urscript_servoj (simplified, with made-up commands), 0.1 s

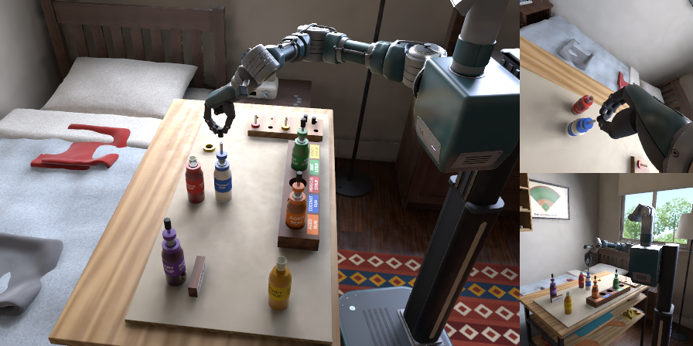R joints 83 47 -75 105 52 -92 74, 598 -176 263, 0 0 -100, 93 -36 0, 7, tips 14 35 124, 23 57 125, 6 58 125, -10 43 56, -22 42 51. Torso joints 719. Base. Camera 630 845 934, -11 -77 -63, -99 13 2
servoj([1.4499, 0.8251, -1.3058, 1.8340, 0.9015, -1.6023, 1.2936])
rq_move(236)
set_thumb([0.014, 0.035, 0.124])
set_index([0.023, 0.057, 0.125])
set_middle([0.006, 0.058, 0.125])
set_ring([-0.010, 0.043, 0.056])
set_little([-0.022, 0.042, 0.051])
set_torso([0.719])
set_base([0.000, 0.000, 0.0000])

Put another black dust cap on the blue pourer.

servoj([1.4374, 0.8263, -1.3099, 1.8376, 0.8907, -1.5942, 1.3006])
rq_move(255)
set_thumb([0.015, 0.044, 0.121])
set_index([0.023, 0.054, 0.124])
set_middle([0.006, 0.053, 0.123])
set_little([-0.021, 0.041, 0.051])
